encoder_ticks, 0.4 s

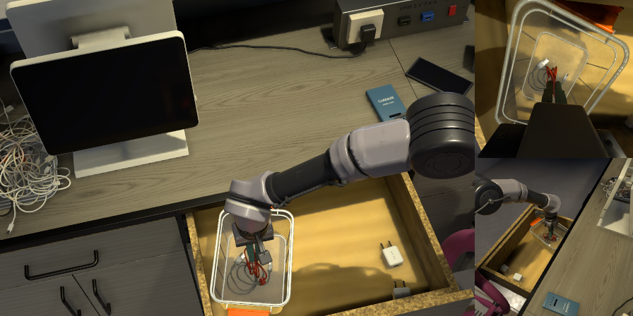R joints -76 79 -2 53 -12 56 58, 417 627 76, 0 0 -100, 0 -100 0, 4. Camera -188 714 1365, 56 -6 -83, -20 -98 -6
1188,2950,2025,2650,1909,2685,2711,4

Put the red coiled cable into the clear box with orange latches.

1191,2987,2024,2616,1912,2682,2714,30
